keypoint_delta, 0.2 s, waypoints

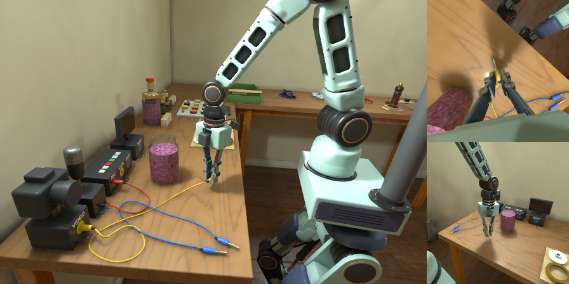R 18 436 669, 1 100 -2, 76 -2 -65, 14. Base. Camera 489, 2 42 91, 100 -6 0

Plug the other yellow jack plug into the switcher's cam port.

R470488484514500484499500510 B500500500
